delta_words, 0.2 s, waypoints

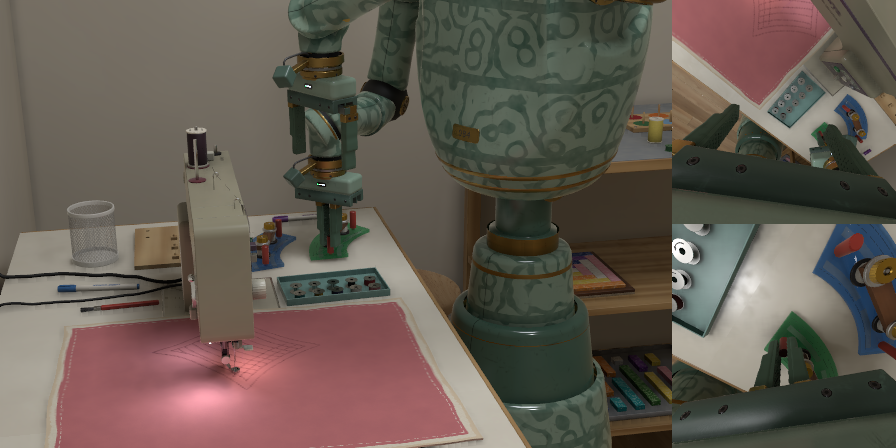R -24 659 1818, 0 100 0, -87 0 50, 10. L -28 444 1605, 0 100 0, -63 0 78, 110. Base. Camera 696, -1 33 94, 100 2 0

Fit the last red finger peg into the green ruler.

R down 4 tipaway 0 open 16 L left 1 tipaway 0 B500500500
